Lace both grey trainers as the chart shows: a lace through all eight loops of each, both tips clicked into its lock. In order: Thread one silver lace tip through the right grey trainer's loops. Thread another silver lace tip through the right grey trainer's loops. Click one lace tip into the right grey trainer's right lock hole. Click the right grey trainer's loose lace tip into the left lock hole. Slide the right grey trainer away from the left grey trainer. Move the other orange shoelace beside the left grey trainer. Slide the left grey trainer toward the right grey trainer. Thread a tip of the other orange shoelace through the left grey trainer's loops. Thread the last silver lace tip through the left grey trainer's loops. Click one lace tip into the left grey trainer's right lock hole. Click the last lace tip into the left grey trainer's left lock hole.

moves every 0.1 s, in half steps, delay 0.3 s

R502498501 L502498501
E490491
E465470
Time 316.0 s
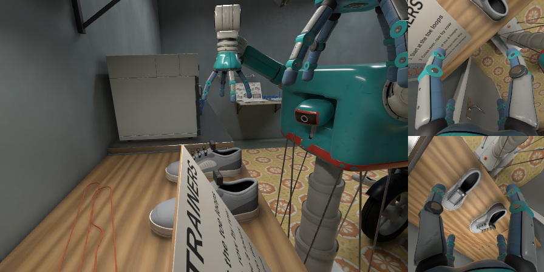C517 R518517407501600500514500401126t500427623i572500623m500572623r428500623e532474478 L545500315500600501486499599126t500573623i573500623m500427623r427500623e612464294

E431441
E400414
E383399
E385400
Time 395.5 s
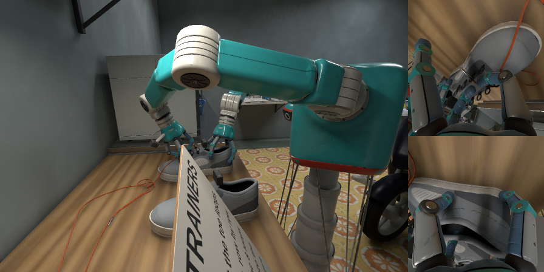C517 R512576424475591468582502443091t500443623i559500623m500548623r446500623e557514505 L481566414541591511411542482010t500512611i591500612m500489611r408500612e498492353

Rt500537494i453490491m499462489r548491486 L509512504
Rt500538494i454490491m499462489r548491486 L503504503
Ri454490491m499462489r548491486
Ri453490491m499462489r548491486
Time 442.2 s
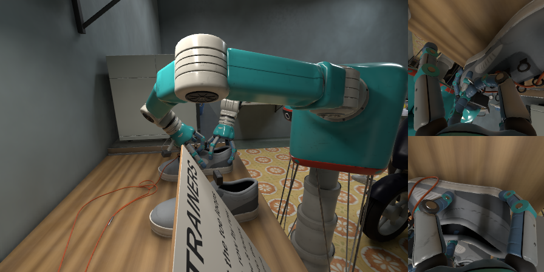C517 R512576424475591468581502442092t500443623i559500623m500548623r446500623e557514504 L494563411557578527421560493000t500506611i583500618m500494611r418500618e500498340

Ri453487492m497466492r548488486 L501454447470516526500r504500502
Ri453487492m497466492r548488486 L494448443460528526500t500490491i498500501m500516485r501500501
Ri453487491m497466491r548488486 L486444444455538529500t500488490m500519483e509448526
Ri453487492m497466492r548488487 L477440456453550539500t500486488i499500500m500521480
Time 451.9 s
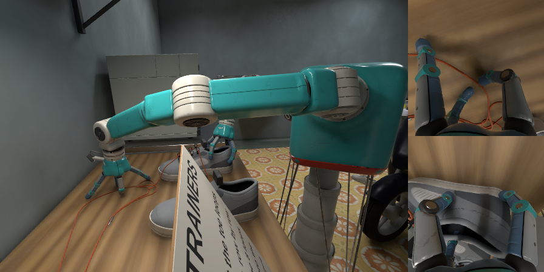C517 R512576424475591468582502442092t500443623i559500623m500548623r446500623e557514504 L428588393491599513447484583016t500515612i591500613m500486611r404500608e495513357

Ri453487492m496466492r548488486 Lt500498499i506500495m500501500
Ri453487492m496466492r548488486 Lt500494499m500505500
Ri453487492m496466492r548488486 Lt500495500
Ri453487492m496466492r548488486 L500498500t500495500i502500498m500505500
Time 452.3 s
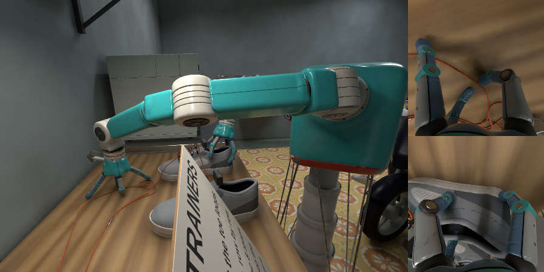C517 R512576424475591468582502442092t500443623i559500623m500548623r446500623e557514504 L428588393491599513447484583016t500515612i591500613m500486611r404500608e495513357

Ri453487492m496466492r548488486 Lt500495500m500505500
Ri453487492m496466492r548488486 L502494498t500495500m500505500
Ri453487492m496466492r548488486 L502490498t500495500m500505500
Ri453487492m496466492r548488486 L500484498t500499499m500501499
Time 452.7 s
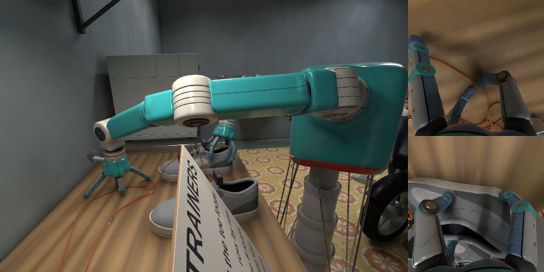C517 R512576424475591468582502442092t500443623i559500623m500548623r446500623e557514504 L428588393491599513447484583005t500509611i596500609m500491611r404500608e495513357

Ri453487492m496466492r548488486 L500480500t500495496i497500503m500508494r502500502
Ri453487492m496466492r548488486 L502474500t500497498i495500504m500505497r504500504
Ri453487492m496466492r548488486 L502470498i495500504m500504498r505500504
Ri453487492m496466492r548488486 L500466498i496500503r505500504
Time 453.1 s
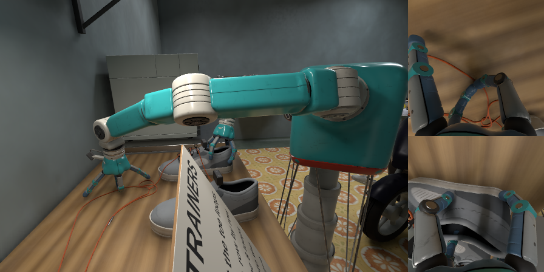C517 R512576424475591468582502442092t500443623i559500623m500548623r446500623e557514504 L428586393491599513447484583000t500505611i596500609m500494611r404500608e495512357

Ri453487492m496466492r548488486 L500464498i496500503
Ri453487492m496466492r548488486 L502472500i496500503m500503498r504500503
Ri453487492m496466492r548488486 Lt500498499r504500503
Ri453487492m496466492r548488486 Li498500502
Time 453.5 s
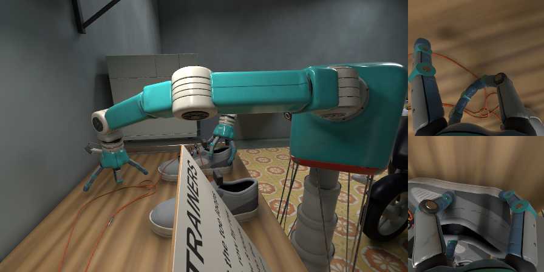C517 R512576424475591468582502442092t500443623i559500623m500548623r446500623e557514504 L428580393491599513447484583000t500504611i591500613m500494611r409500613e495509356

Ri453487492m496466492r548488486 Lt500499498
Ri453487492m496466492r548488486 Li499500500
Ri453487492m496466492r548488486 L502500500498502498500t500500499i502500498m500501498r499500499
Ri453487492m496466492r548488486 L504504501497502497500t500505500i502500499m500496499r495500496
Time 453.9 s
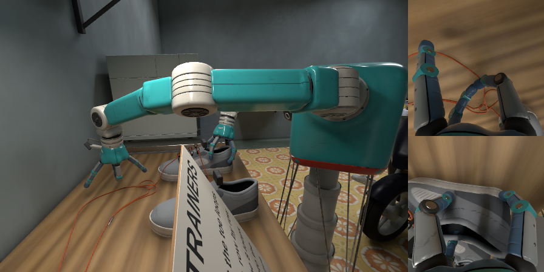C517 R512576424475591468582502442092t500443623i559500623m500548623r446500623e557514504 L428578393491599513447484583000t500504611i588500615m500494611r413500616e496507355

Ri453487492m496466492r548488486 L509512504493506496500t500510500i510500492m500491500r491500493
Ri453487492m496466492r548488486 L513520505487508493500i510500492m500491501r492500493
Ri453487492m496466492r548488486 L511522504487508493500
Ri453487492m496466492r548488486 L509518504491506494500
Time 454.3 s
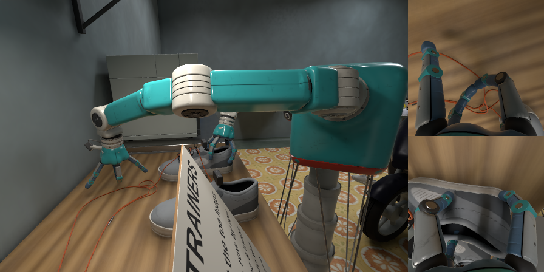C517 R512576424475591468582502442092t500443623i559500623m500548623r446500623e557514504 L428579393493599511448487584002t500507611i587500616m500493610r411500614e495508356

Ri453487492m496466492r548488486 L506514501m500499500
Ri453487492m496466492r548488486 L502510498r500500501
Ri453487492m496466492r548488486 L500506498
Ri453487492m496466492r548488486 L502502500r500500501
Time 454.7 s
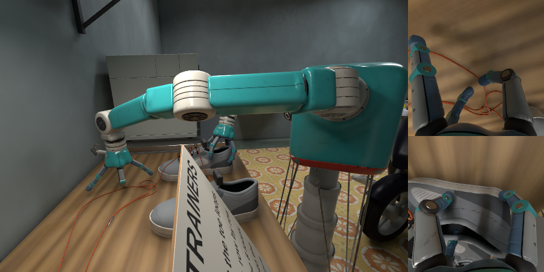C517 R512576424475591468582502442092t500443623i559500623m500548623r446500623e557514504 L430583394498600504452495588016t500515611i596500609m500485611r405500608e495511362

Ri453487492m496466492r548488486 L502504500
Ri453487492m496466492r548488486 L502508498
Ri453487492m496466492r548488486 L500510500r499500499
Ri453487492m496466492r548488486 L500510500
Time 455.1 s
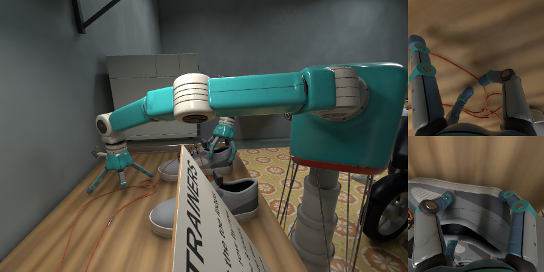C517 R512576424475591468582502442092t500443623i559500623m500548623r446500623e557514504 L430585394498600504452496587017t500515611i596500609m500485611r405500609e495513363

Ri453487492m496466492r548488486 L502508498
Ri453487492m496466492r548488486 L502502498r498500498
Ri453487492m496466492r548488486
Ri453487492m496466492r548488486 Lr498500498
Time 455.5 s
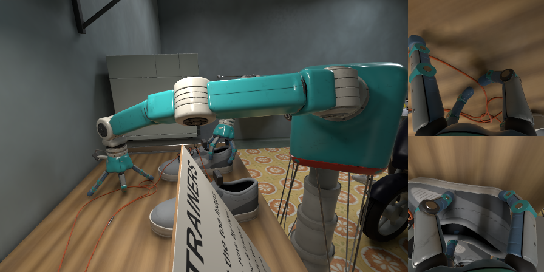C517 R512576424475591468582502442092t500443623i559500623m500548623r446500623e557514504 L430588394498600504452496587017t500515611i596500609m500485611r405500610e495514363

Ri453487492m496466492r548488486 Lt500499500m500502500
Ri453487492m496466492r548488486 Lt500495500m500505500
Ri453487492m496466492r548488486 Lr499500499
Ri453487492m496466492r548488486 Lt500496500m500505500
Ri453487492m496466492r548488486 Lt500496500m500505500
Ri453487492m496466492r548488486 Lt500496500m500505500
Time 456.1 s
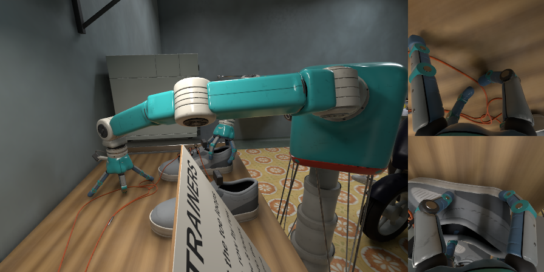C517 R512576424475591468582502442092t500443623i559500623m500548623r446500623e557514504 L430588394498600504452496587013t500513611i596500609m500487611r405500610e495515363

Ri453487492m496466492r548488486 Lt500496501m500505500
Ri453487492m496466492r548488486 Lt500495500m500506500
Ri453487492m496466492r548488486 Lt500495500m500506502
Ri453487492m496466492r548488486 Lt500495500m500507501
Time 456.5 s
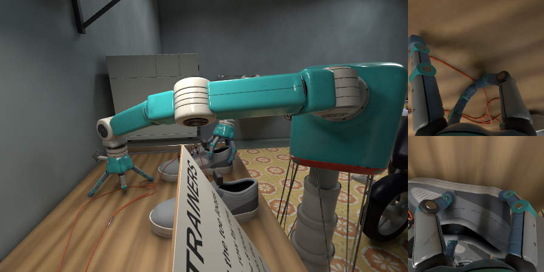C517 R512576424475591468582502442092t500443623i559500623m500548623r446500623e557514504 L430588394498600504452496587002t500508611i596500609m500492611r405500610e495515363

Ri453487492m496466492r548488486 Lt500494499m500507499
Rt500537494i453487492m496466492r548488486 L500498498t500494495m500512492r499500499
Ri453487492m496466492r548488486 L500496498t500487487i497500502m500523480r501500501
Rt500536495i453487492m496466492r548488486 L500490498t500481479i495500504m500530466r504500503
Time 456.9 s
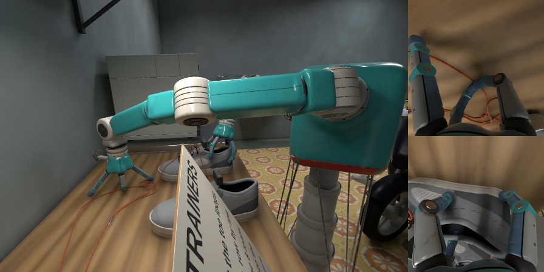C517 R512576424475591468582502442092t500443623i559500623m500548623r446500623e557514504 L430588394498600504452495587000t500504613i596500609m500496615r406500610e495514363

Ri453487492m496466492r548488486 L502480498i495500504m500530465r506500504
Ri453487492m496466492r548488486 L502474500i495500504m500529466r506500504
Ri453487492m496466492r548488486 L502470500i495500504r506500504
Ri453487492m496466492r548488486 L502466500i494500504r506500504
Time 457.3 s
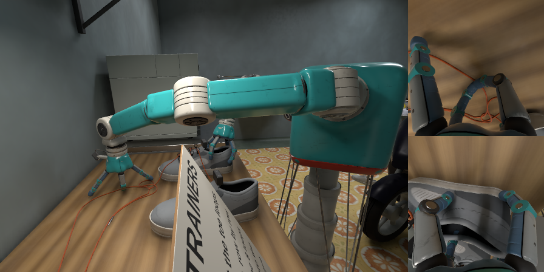C517 R512576424475591468582502442092t500443623i559500623m500548623r446500623e557514504 L430587394498600504452496587000t500504613i593500611m500497615r407500612e495514363

Ri453487492m496466492r548488486 L500464498t500499498i497500502m500500496r503500502
Ri453487492m496466492r548488486 L500472498i502500499r496500498
Ri453487492m496466492r548488486 Lt500499498i506500495m500500497r492500494
Ri453487492m496466492r548488486 Lt500493494i499500500m500511489r501500500
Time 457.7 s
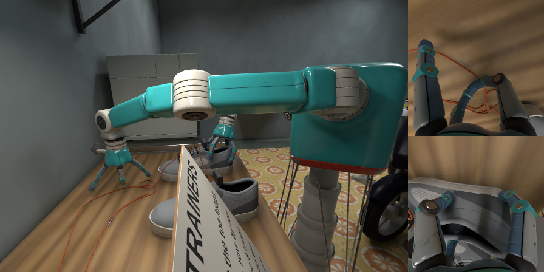C517 R512576424475591468582502442092t500443623i559500623m500548623r446500623e557514504 L430580394498600504452496587000t500504613i586500616m500497615r416500617e495509361

Ri453487492m496466492r548488486 Lt500493494i494500504m500513489
Ri453487492m496466492r548488486 Lt500495496i494500504m500510492r506500504
Ri453487492m496466492r548488486 Lt500499499i494500503m500504497r501500501
Ri453487492m496466492r548488486 Li496500502r495500497
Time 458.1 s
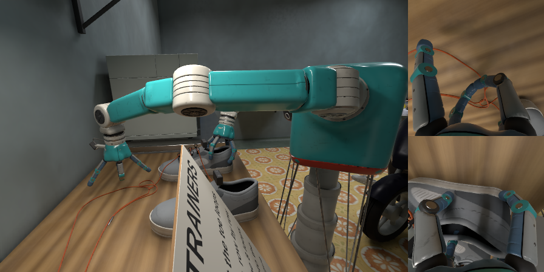C517 R512576424475591468582502442092t500443623i559500623m500548623r446500623e557514504 L430578394498600504452495587000t500503611i588500615m500495612r414500617e495508361

Ri453487492m496466492r548488486 Lt500499498i499500500r492500495
Ri453487492m496466492r548488486 L500500500t500500499i502500499m500503497
Ri453487492m496466492r548488486 L500504500t500505500i507500496m500497498r494500495
Ri453487492m496466492r548488486 L498512500500498500500t500511500i510500493m500490499r495500496
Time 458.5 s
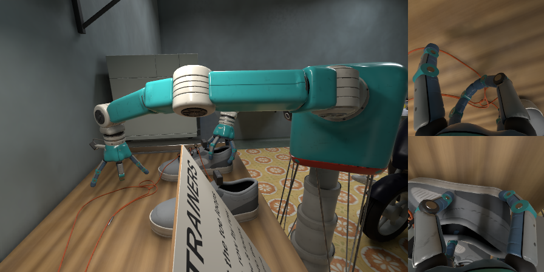C517 R512576424475591468582502442092t500443623i559500623m500548623r446500623e557514504 L430578394498600504452496587000t500504611i581500619m500494613r416500618e495508361

Ri453487492m496466492r548488486 L496522499498496500500t500511501i511500492m500489500r495500496
Ri453487492m496466492r548488486 L496526499498496500500t500507500i508500494
Ri453487492m496466492r548488486 L498522498500496500500m500496500
Ri453487492m496466492r548488486 L498516498i503500497m500499500
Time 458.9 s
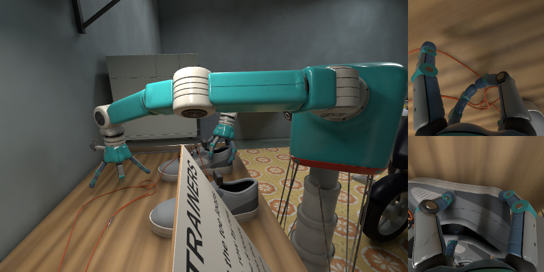C517 R512576424475591468582502442092t500443623i559500623m500548623r446500623e557514504 L430580394498600504451496587004t500509611i587500616m500492611r412500616e495510362

Ri453487492m496466492r548488486 L500510500i502500498r497500497
Ri453487492m496466492r548488486 L502506500t500499500m500501500
Ri453487492m496466492r548488486 L500504498r496500497
Ri453487492m496466492r548488486 L500504498
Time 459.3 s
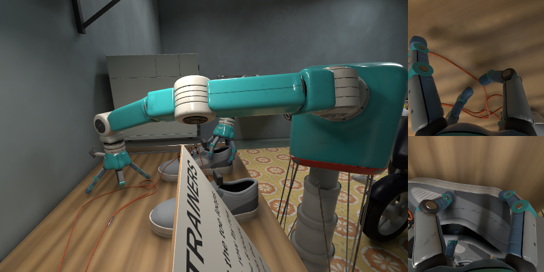C517 R512576424475591468582502442092t500443623i559500623m500548623r446500623e557514504 L429585394498600503449496586019t500516611i595500610m500484611r410500614e495514365

Ri453487492m496466492r548488486 L502506500m500501500
Ri453487492m496466492r548488486 L502510500r497500497
Ri453487492m496466492r548488486 L500512498r497500497
Ri453487492m496466492r548488486 L500508500r497500497
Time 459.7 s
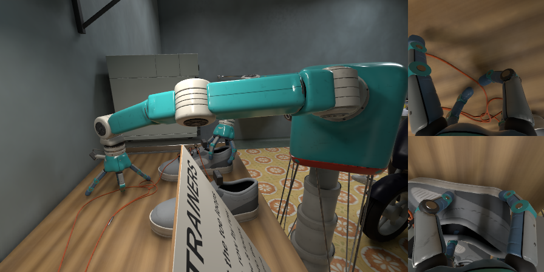C517 R512576424475591468582502442092t500443623i559500623m500548623r446500623e557514504 L429587394498600503449496586017t500515611i596500608m500485611r409500613e495515366

Ri453487492m496466492r548488486 L502506500r496500496
Ri453487492m496466492r548488486 Lr495500496
Ri453487492m496466492r548488486 Lr495500495
Ri453487492m496466492r548488486 Lr497500497
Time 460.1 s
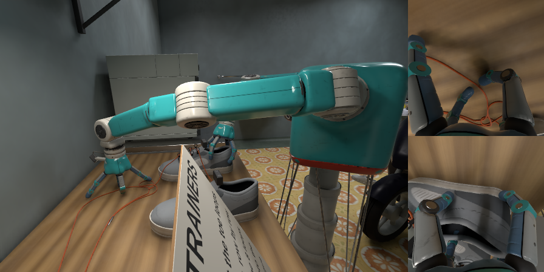C517 R512576424475591468582502442092t500443623i559500623m500548623r446500623e557514504 L429589394499600504449496586016t500515611i596500608m500485611r406500610e495517367

Ri453487492m496466492r548488486 Lr500500499
Ri453487492m496466492r548488486 Lt500498501m500501502r502500502
Ri453487492m496466492r548488486 Lt500496500m500503501
Ri453487492m496466492r548488486 Lt500496500m500504501
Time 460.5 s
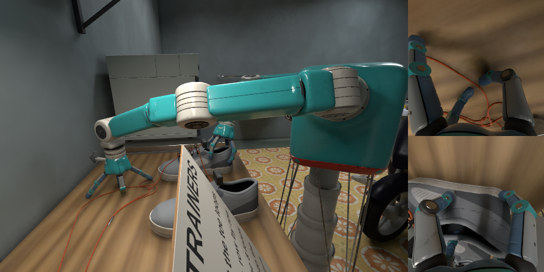C517 R512576424475591468582502442092t500443623i559500623m500548623r446500623e557514504 L429589394498600503449496586016t500515611i596500608m500486610r402500607e495517367

Ri453487492m496466492r548488486 Lt500496500m500504501
Ri453487492m496466492r548488486 Lt500496501m500504501
Ri453487492m496466492r548488486 Lt500496501m500504501
Ri453487492m496466492r548488486 Lt500496501m500504501
Ri453487492m496466492r548488486 Lt500496501m500504501
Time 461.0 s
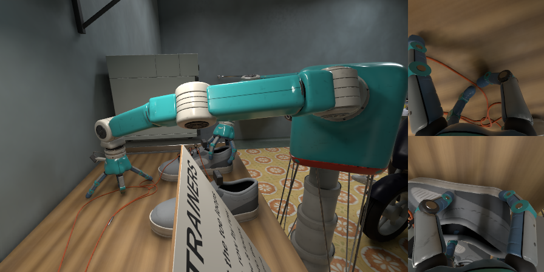C517 R512576424475591468582502442092t500443623i559500623m500548623r446500623e557514504 L429589394498600503449496586007t500510610i596500608m500490610r403500607e495517367

Ri453487492m496466492r548488486 Lt500496500m500504501
Ri453487492m496466492r548488486 Lt500495500m500505502
Ri453487492m496466492r548488486 Lt500497498m500504497
Rt500537494i453487492m496466492r548488486 Lt500489491i499500501m500515487r504500503
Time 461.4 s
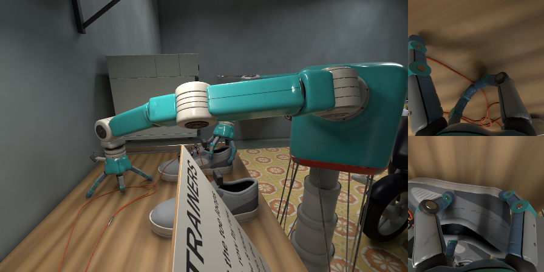C517 R512576424475591468582502442092t500443623i559500623m500548623r446500623e557514504 L429589394498600504449496586000t500506611i596500608m500494611r403500608e495517367

Ri453487492m496466492r548488486 Lt500483484i497500503m500523476r505500504
Rt500536495i453487492m496466492r548488486 Lt500481481i495500504m500526472r505500504
Ri453487492m496466492r548488486 Li495500504r505500504
Ri453487492m496466492r548488486 L505506497498500500500i495500504r505500504
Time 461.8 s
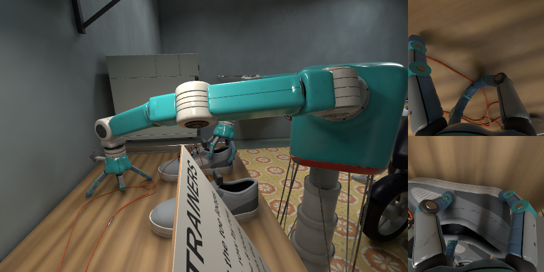C517 R512576424475591468582502442092t500443623i559500623m500548623r446500623e557514504 L429588394498600504449496586000t500505612i596500608m500494612r404500609e495517367

Ri453487492m496466492r548488486 Li495500504r505500504
Ri453487492m496466492r548488486 L503502497i494500504
Ri453487492m496466492r548488486 L503498497r505500504
Ri453487492m496466492r548488486 L503492497i494500504r505500504
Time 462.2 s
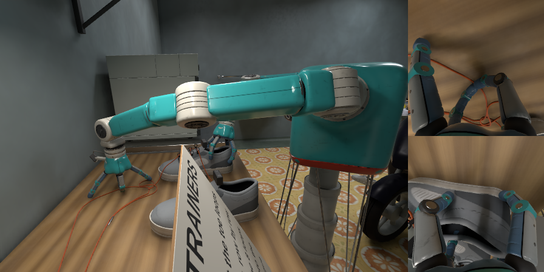C517 R512576424475591468582502442092t500443623i559500623m500548623r446500623e557514504 L429588394498600504449496586000t500505612i590500613m500495611r406500610e495517367

Ri453487492m496466492r548488486 L502486498i494500504r505500504
Ri453487492m496466492r548488486 L500478500i494500503r505500504
Ri453487492m496466492r548488486 L500468500i494500503r506500504
Ri453487492m496466492r548488486 L500464498i494500503r506500504
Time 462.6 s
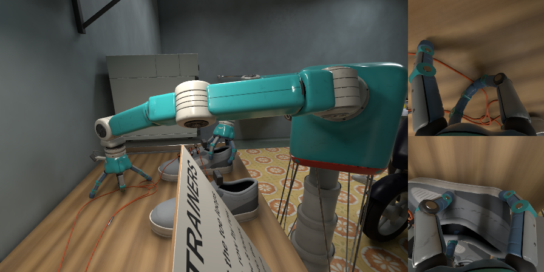C517 R512576424475591468582502442092t500443623i559500623m500548623r446500623e557514504 L429588394498600503449497586000t500504612i586500616m500495612r408500612e495515366

Ri453487492m496466492r548488486 L502464498r506500504
Ri453487492m496466492r548488486 L502474500i496500502r506500503
Ri453487492m496466492r548488486 Lr506500503
Ri453487492m496466492r548488486 Li498500501
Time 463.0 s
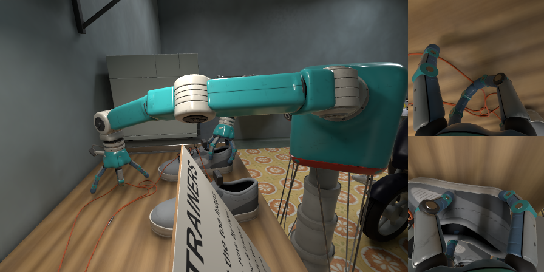C517 R512576424475591468582502442092t500443623i559500623m500548623r446500623e557514504 L429583394498600503449497586000t500504612i580500619m500495612r414500617e495513365

Ri453487492m496466492r548488486 Lr505500502
Ri453487492m496466492r548488486
Ri453487492m496466492r548488486
Ri453487492m496466492r548488486
Ri453487492m496466492r548488486
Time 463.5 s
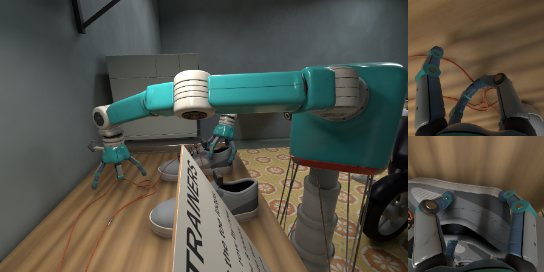C517 R512576424475591468582502442092t500443623i559500623m500548623r446500623e557514504 L429580394498600503449497586000t500504612i576500622m500495612r424500621e495511364

Ri453487492m496466492r548488486
Ri453487492m496466492r548488486
Ri453487492m496466492r548488486
Ri453487492m496466492r548488486
Ri453487492m496466492r548488486 L500496498
Ri453487492m496466492r548488486
Ri453487492m496466492r548488486
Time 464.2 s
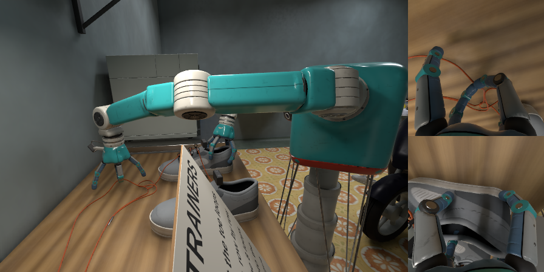C517 R512576424475591468582502442092t500443623i559500623m500548623r446500623e557514504 L429580394498600503449497586000t500504612i576500622m500495612r425500622e495511364

Ri453487492m496466492r548488486
Ri453487492m496466492r548488486 L502492498502498500500e501488496
Ri453487492m496466492r548488486 L501482494502494502500m500526471
Ri453487492m496466492r548488486 L501466486505488505500
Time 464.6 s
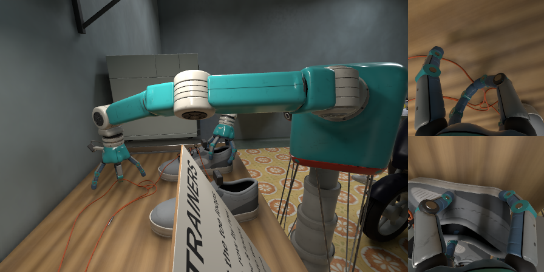C517 R512576424475591468582502442092t500443623i559500623m500548623r446500623e557514504 L429580394498600503449497586000t500504612i576500622m500495612r425500622e495511364

Ri453487492m496466492r548488486 L503448476509482508500
Ri453487492m496466492r548488486 L502434470510478510500
Ri453487492m496466492r548488486 L502428470510476510500
Ri453487492m496466492r548488486 L502428470512474509500
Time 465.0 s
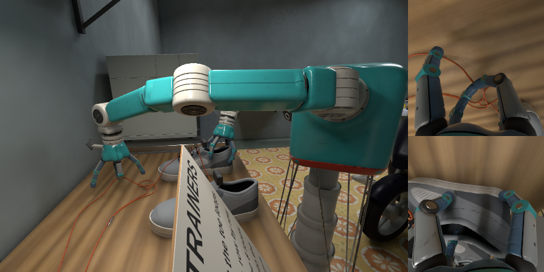C517 R512576424475591468582502442092t500443623i559500623m500548623r446500623e557514504 L429576393496600505445494584000t500504612i576500622m500495612r425500622e495507361

Ri453487492m496466492r548488486 L502428470512474509500
Ri453487492m496466492r548488486 L502428470510474510500
Ri453487492m496466492r548488486 L502428470510476510500
Ri453487492m496466492r548488486 L501430467510476512500
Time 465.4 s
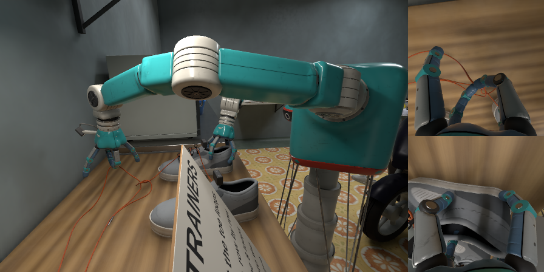C517 R512576424475591468582502442092t500443623i559500623m500548623r446500623e557514504 L429562387488599511432484572000t500504612i576500622m500495612r425500622e498496347

Ri453487492m496466492r548488486 L498430463510474512500
Ri453487492m496466492r548488486 L496432460507474514500
Ri453487492m496466492r548488486 L495434458505476513500
Ri453487492m496466492r548488486 L497436458505476513500
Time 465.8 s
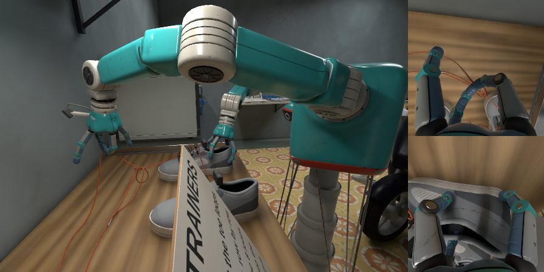C517 R512576424475591468582502442092t500443623i559500623m500548623r446500623e557514504 L429547380477596515422472556000t500504612i576500622m500495612r425500622e504488337

Ri453487492m496466492r548488486 L495434458507474516500
Ri453487492m496466492r548488486 L494434460505474515500e526476475
Ri453487492m496466492r548488486 L494434460505474513500e525476479
Ri453487492m496466492r548487486 L494436460505476513500
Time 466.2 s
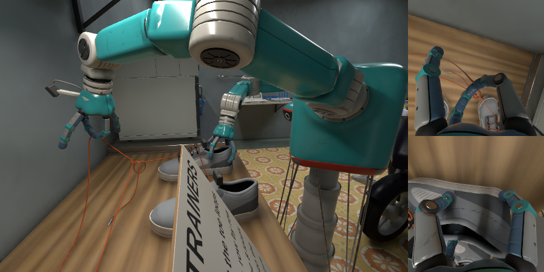C517 R512576424475591468582502442092t500443623i559500623m500548623r446500623e557514504 L427533371465592515416462539000t500504612i576500622m500495612r425500622e510483329

Ri453487492m496466492r548488486 L496440460505478513500
Ri453487492m496466492r548488486 L497448467503480513500
Ri453487492m496466492r548487486 L497462477502486509500
Ri453487492m496466492r548487486 L499476487501492504500
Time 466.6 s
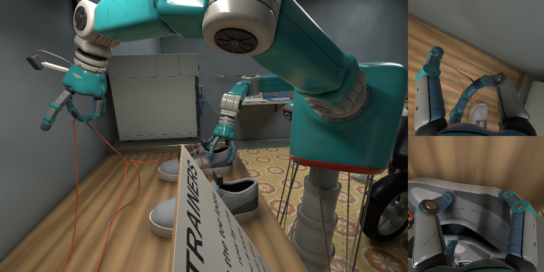C517 R512576424475591468582502442092t500443623i559500623m500548623r446500623e557514504 L426520363453588511415452521000t500504613i576500622m500495612r425500622e515478324

Ri453487492m496466492r548487486 L499490494502496502500
Ri453487492m496466492r548487486
Ri453487492m496466492r548487486
Ri453487492m496466492r548487486
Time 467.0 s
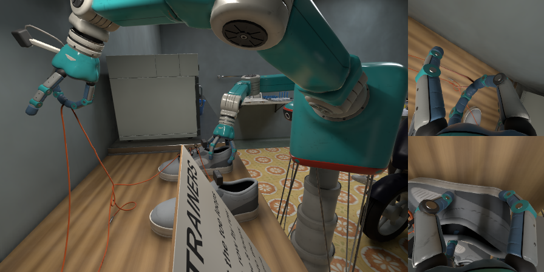C517 R512576424475591468582502442092t500443623i559500623m500548623r446500623e557514504 L425511357446584507417446511000t500504613i576500622m500495612r425500622e517477321

Ri453487492m496466492r548487486
Ri453487492m496466492r548487486
Ri453487492m496466492r548487486
Ri453487492m496466492r548487486
